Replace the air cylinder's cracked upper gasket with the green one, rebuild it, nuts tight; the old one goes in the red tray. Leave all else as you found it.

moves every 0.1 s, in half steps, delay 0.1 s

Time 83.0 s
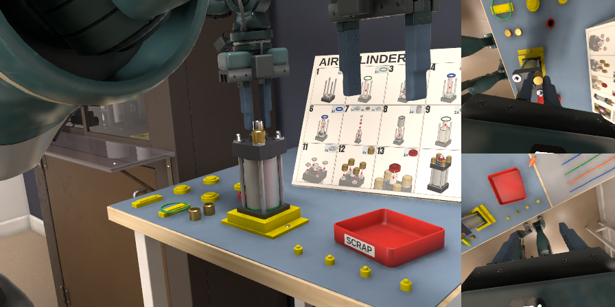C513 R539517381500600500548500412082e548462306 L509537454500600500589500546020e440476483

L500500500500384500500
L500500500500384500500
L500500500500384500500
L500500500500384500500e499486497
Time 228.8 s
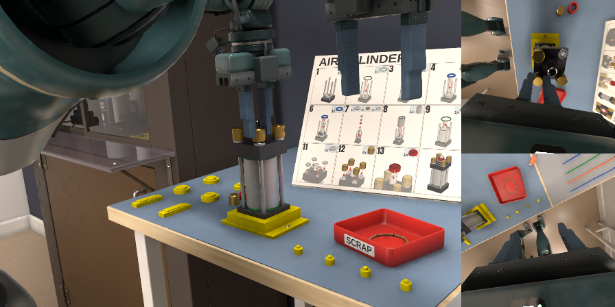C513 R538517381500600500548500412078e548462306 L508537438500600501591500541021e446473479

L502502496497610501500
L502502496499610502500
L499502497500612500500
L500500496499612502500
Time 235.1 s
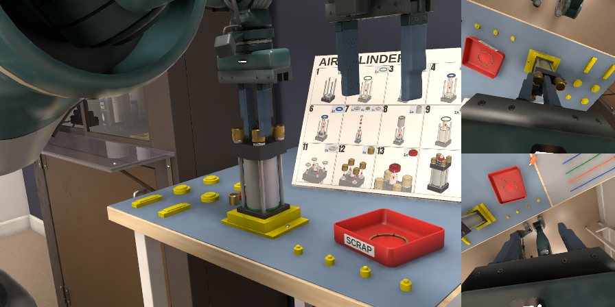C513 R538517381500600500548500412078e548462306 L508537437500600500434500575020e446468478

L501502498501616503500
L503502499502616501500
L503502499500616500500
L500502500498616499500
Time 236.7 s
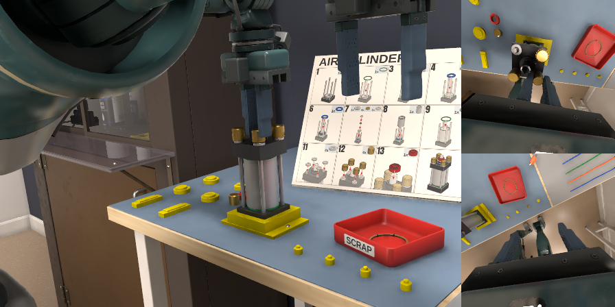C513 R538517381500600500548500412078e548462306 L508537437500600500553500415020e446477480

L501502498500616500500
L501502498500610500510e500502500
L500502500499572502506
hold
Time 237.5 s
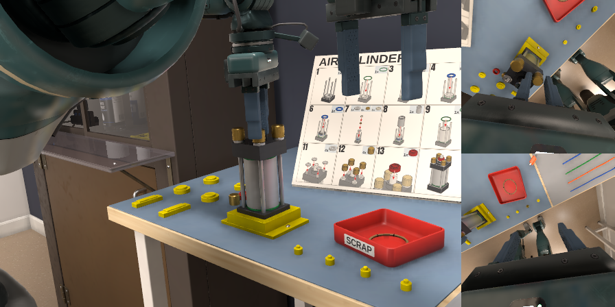C513 R538517381500600500548500412078e548462306 L508537437500600500464500407026e446478480

L500500500500388500500
L500500500500384500500e501490498
L500500500500384500500
L500500500501384498500
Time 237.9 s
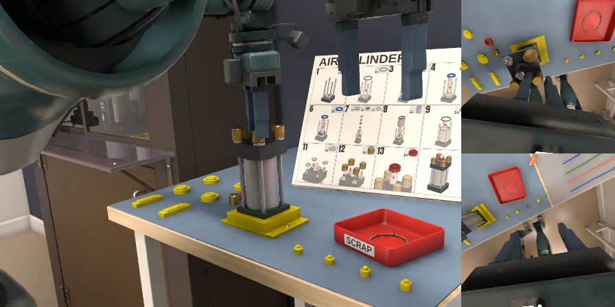C513 R538517381500600500548500412078e548462306 L508537437500600500534500406026e446477480

L500500500501384498500
L500500500500384500500
L500500500498384499500e498488499
L500500500501384498500
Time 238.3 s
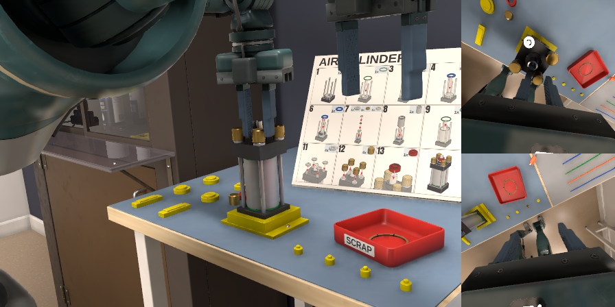C513 R538517381500600500548500412078e548462306 L508537437500600500592500461026e446476479

L500498500501384498500
L498500499500384500500
L500500500500384500500
L500500500501384498500
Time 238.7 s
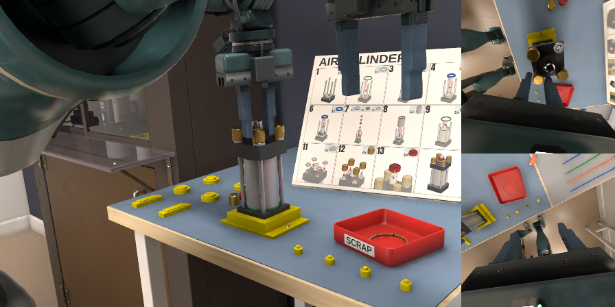C513 R538517381500600500548500412078e548462306 L508537437500600500591500542026e446474479

L500500500501384498500
L500500500499384497500e498486499
L500500500498384499500
L500500500500384500500
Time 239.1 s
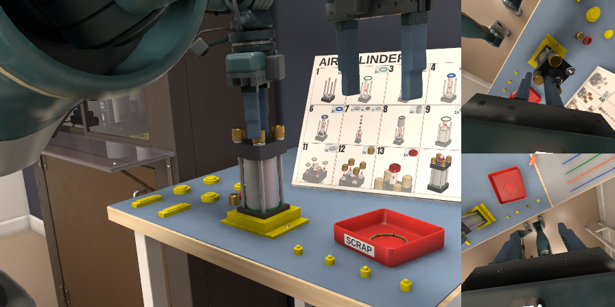C513 R538517381500600500548500412078e548462306 L508537437500600500531500595026e446472479

L500500500500384500500
L500498500500384500500
L499500502500384500500
L500500500501384498500e501480494
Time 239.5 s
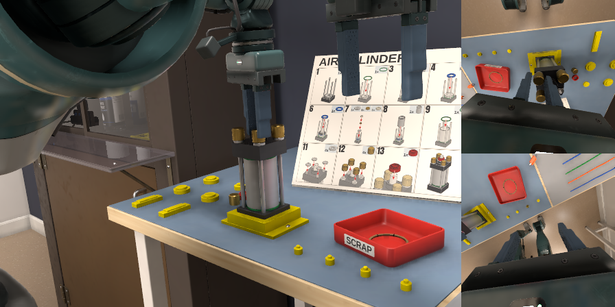C513 R538517381500600500548500412078e548462306 L508537437500600500451500587026e446470478

L500500500501384498500
L498498499500384500500
L500498500500384500500
L500500500500386500500
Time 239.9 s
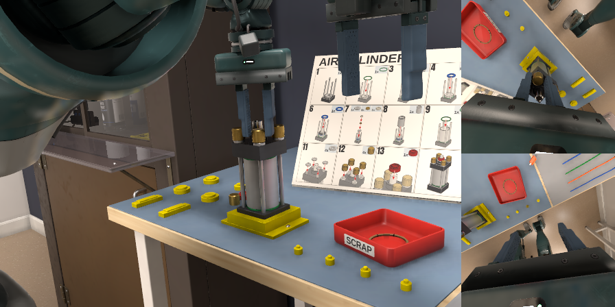C513 R538517381500600500548500412078e548462306 L508537437500600500402500522026e446466478

L500500500500386500500
L500500500500392500500
L501500498500430500500
L500500500500472500500
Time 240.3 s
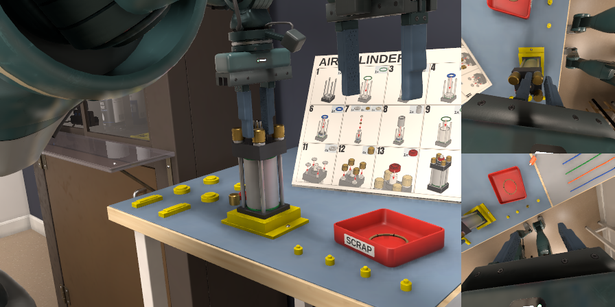C513 R538517381500600500548500412078e548462306 L508537437500600500416500445026e446463476

hold
L499500502500500500494
L500500500
hold
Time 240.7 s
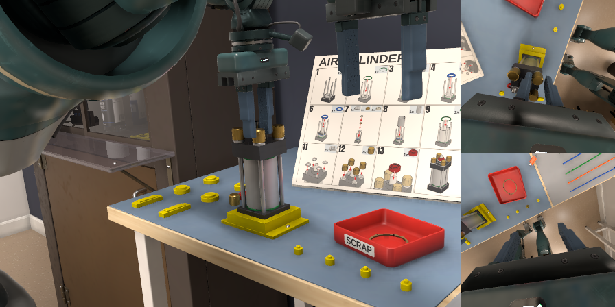C513 R538517381500600500548500412078e548462306 L508537437500600500424500435025e446463476

L499500497500500500494
hold
hold
hold
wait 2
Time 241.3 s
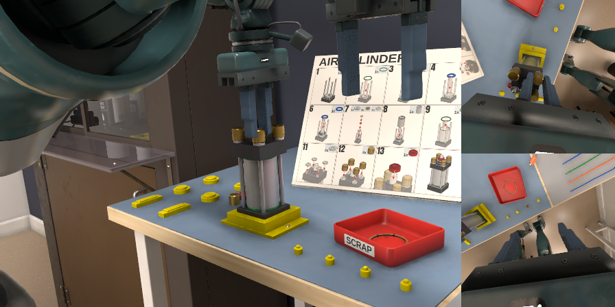C513 R538517381500600500548500412078e548462306 L508537437500600500424500435021e446463476

hold
L498500499500546500500
L498500499500594500500
L500500500500616500500e500512504
L500500500499616502500
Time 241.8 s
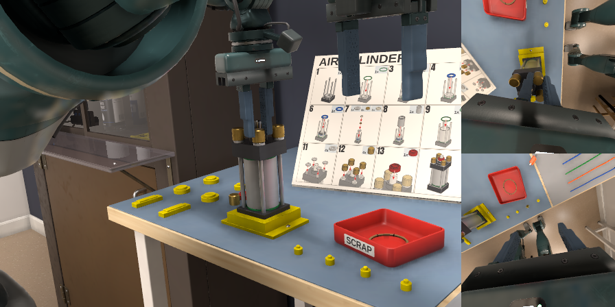C513 R538517381500600500548500412078e548462306 L508537437500600500404500471021e446464477

L500500500499616502500
L500500500500616500500
L500500500500616500500
L500500500500616500500
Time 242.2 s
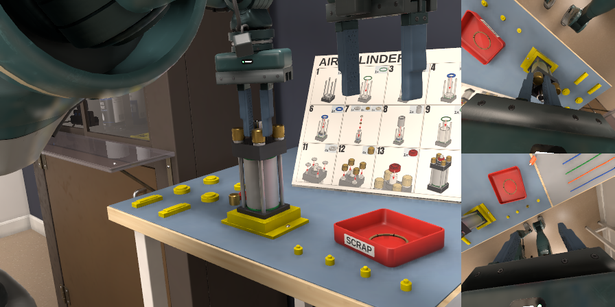C513 R538517381500600500548500412078e548462306 L508537437500600500414500551021e446467478

L500500500499616502500
L500500500499616502500
L500500500500616500500
L501500498500616500500e499506502
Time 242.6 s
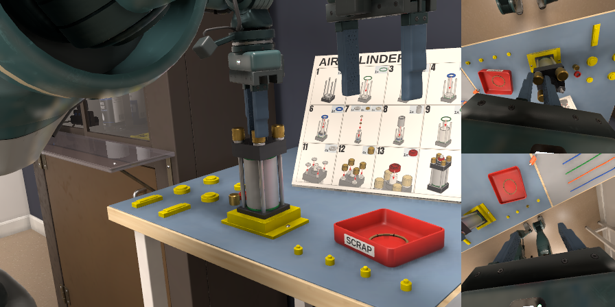C513 R538517381500600500548500412078e548462306 L508537437500600500479500598021e446471479

L501500498500616500500
L501500498500616500500
L501500498500616500500
L501500498499616502500
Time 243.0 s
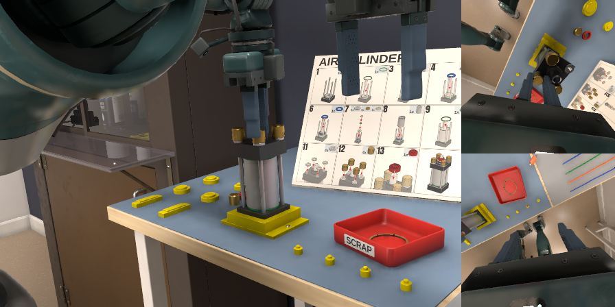C513 R538517381500600500548500412078e548462306 L508537437500600500549500587021e446472479

L501500498499616502500
L501500498499616502500
L501500498500616500500
L501500498499616502500e500502500
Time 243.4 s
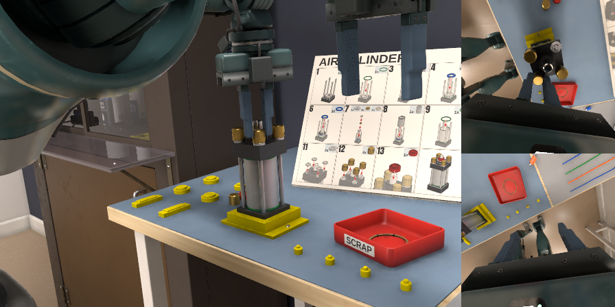C513 R538517381500600500548500412078e548462306 L508537437500600501599500512021e446475479

L501500498499616502500
L501500498499616502500
L501500498499616502500
L501500498499616502500
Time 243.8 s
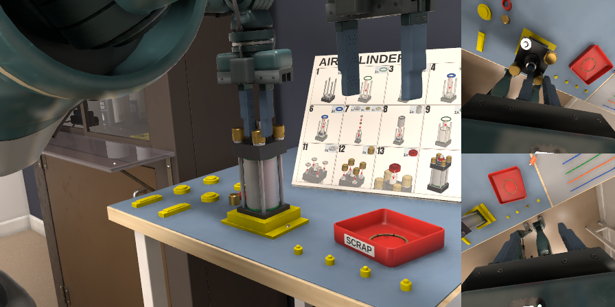C513 R538517381500600500548500412078e548462306 L508537437500600500576500435021e446476480

L501500498500616500500
L501500498500616500500
L501500498499616502500
L501500498499608502510
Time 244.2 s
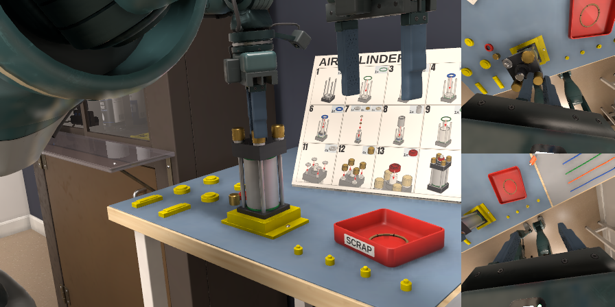C513 R538517381500600500548500412078e548462306 L508537437500600500504500400021e446478480

L500500500500570500506
L500500500500530500500
hold
hold
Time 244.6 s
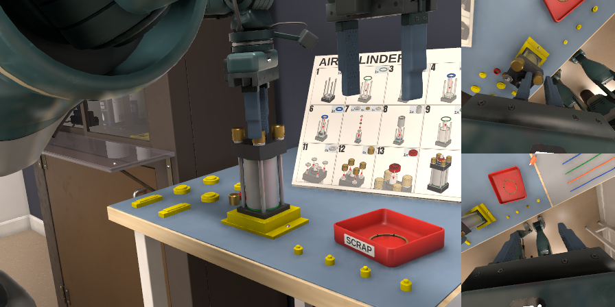C513 R538517381500600500548500412078e548462306 L508537437500600500462500407027e446479480

hold
L500484500e501486498
L500468500500494500500e498478499
L497454507500474500500e493472501
L494454515498450499500e487474505
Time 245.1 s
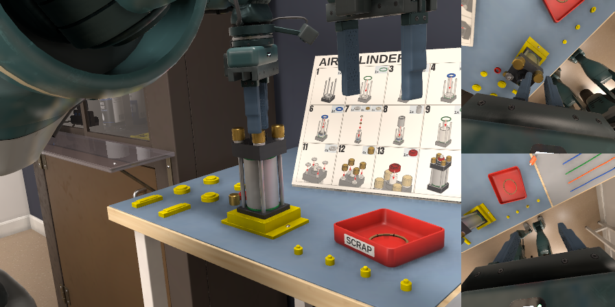C513 R538517381500600500548500412078e548462306 L508535437500600500463500407027e446476480

L491468525501422498500
L489488530500402500506
L490500533500392500500
L490502533500390500500
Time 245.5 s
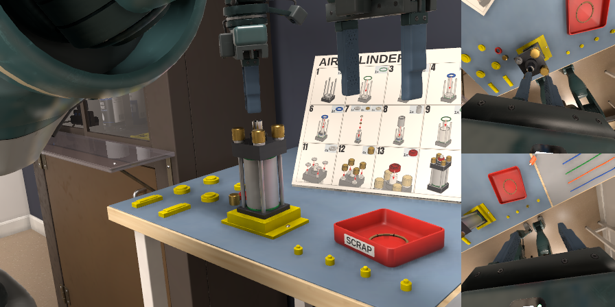C513 R538517381500600500548500412078e548462306 L507527442500600500514500401032e442472481

L490500533500390500500e478486510
L488500532500390500500
L488500532501390498500
L488500532501390498500
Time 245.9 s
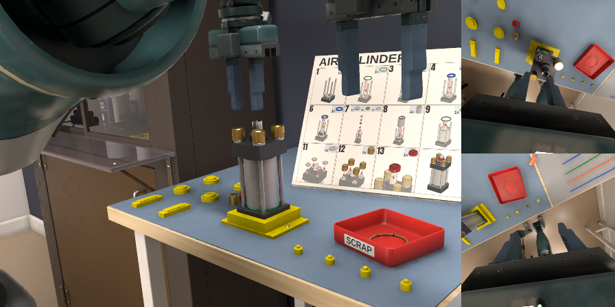C513 R538517381500600500548500412078e548462306 L505527449500600500580500440033e438470484

L489500535500390500500
L490500533500390500500
L490500533500390500500e480488506
L488500532500390500500e478484506
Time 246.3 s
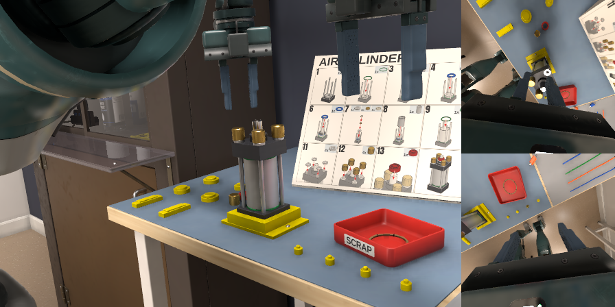C513 R538517381500600500548500412078e548462306 L502527455500600500599500514033e433470486

L488500532500388500500
L488502532500390500500
L490506533501390498500
L490512533501390498500
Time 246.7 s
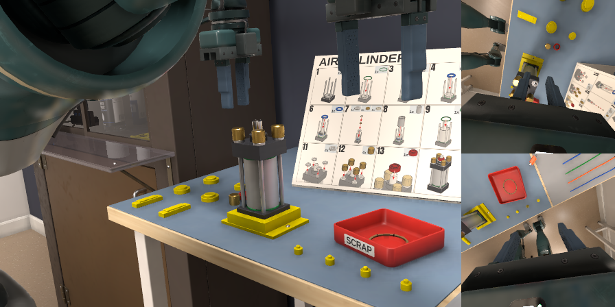C513 R538517381500600500548500412078e548462306 L500528462500600500559500580033e429467487

L488520532500390500500
L488528532500392500500e487500505
L490546533502394501500
L491564531502398501500
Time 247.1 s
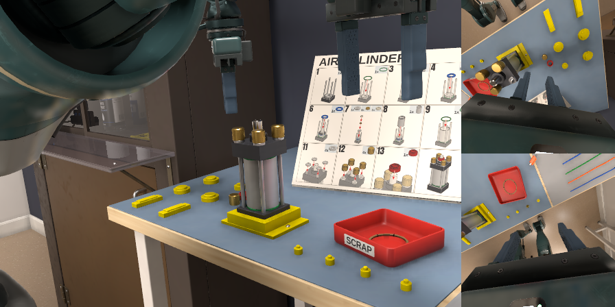C513 R538517381500600500548500412078e548462306 L498532469500600500485500599033e425468489

L492592523500422500500
L496610514501452498500
L498614505500478500500
L499604502
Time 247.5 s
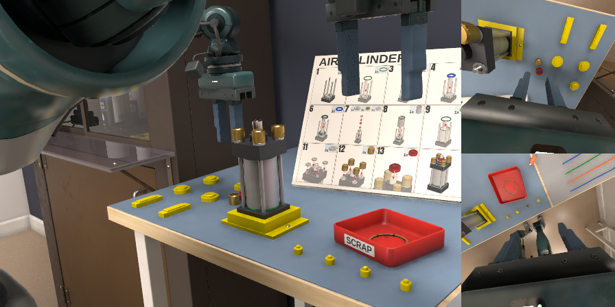C513 R538517381500600500548500412078e548462306 L496549474500600500435500576033e425475490

L500578500
L500552500e508516497
L500524500e505504498
hold
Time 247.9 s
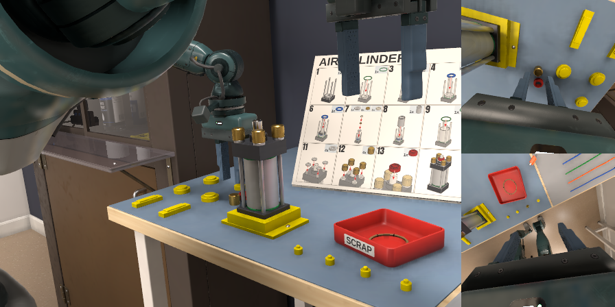C513 R538517381500600500548500412078e548462306 L496566474499600500432500574033e428483489

hold
hold
hold
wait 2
L500510500
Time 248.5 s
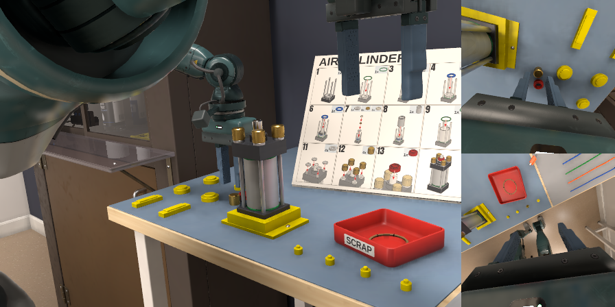C513 R538517381500600500548500412078e548462306 L496567474500600500433500574033e428483489

L498520499
L498528499
L499530502
L499530502
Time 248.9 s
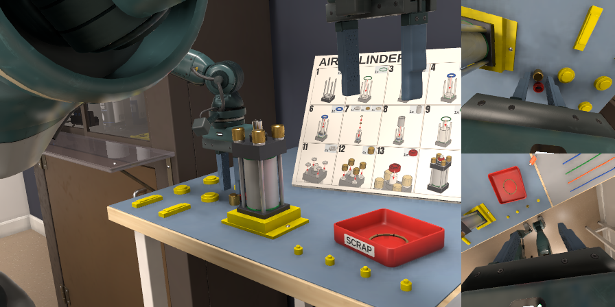C513 R538517381500600500548500412078e548462306 L496571474500600500433500574033e429485489

L500524500
L498514499
hold
hold
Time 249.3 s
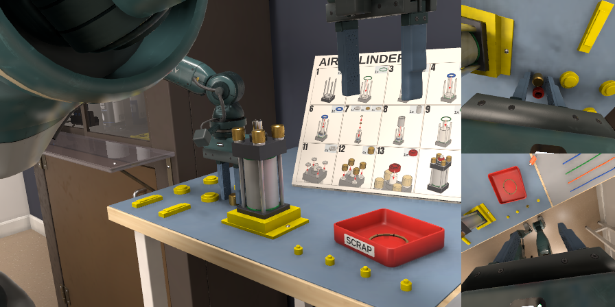C513 R538517381500600500548500412078e548462306 L496575474500600500433500574033e430487489

hold
L500498500500500500494
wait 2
L500500500500500500494
hold
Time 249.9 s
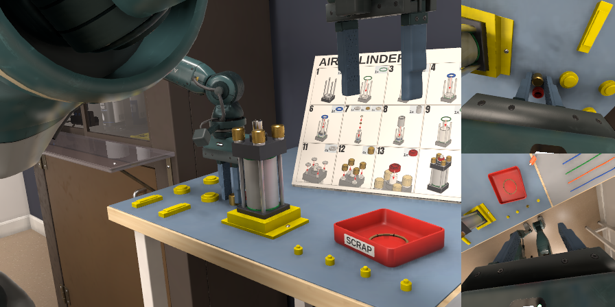C513 R538517381500600500548500412078e548462306 L496575474500600500433500574027e430487489

L500502500500500500494
hold
hold
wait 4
L500486500
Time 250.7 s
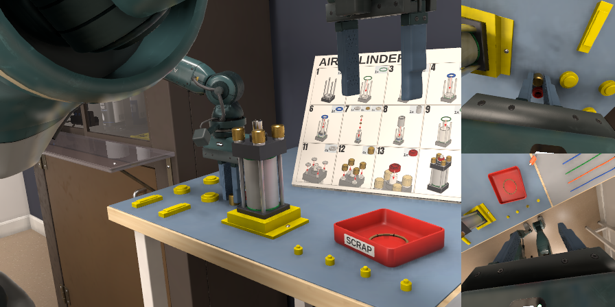C513 R538517381500600500548500412078e548462306 L496575474500600500433500574021e430487489

L500466500
L502434501
L501412498
L503392499
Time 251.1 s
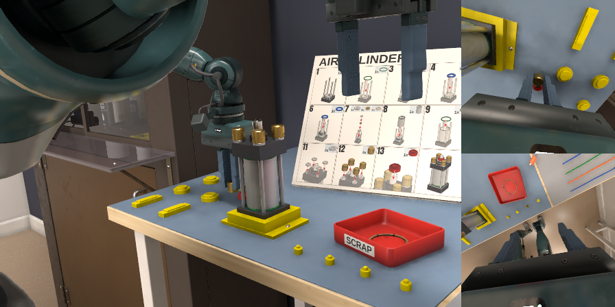C513 R538517381500600500548500412078e548462306 L496566474500600500433500574021e428484489

L501384498500498500500
L502380495500488500500e488440497
L508384486500474500500e495436491
L518398473500444500500
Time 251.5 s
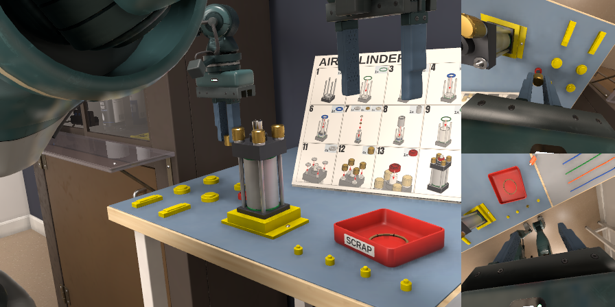C513 R538517381500600500548500412078e548462306 L496542473500600500428500570021e424473490

L527416457500416500500
L533440449500400500500
L534464447500394500500
L533482449500392500500
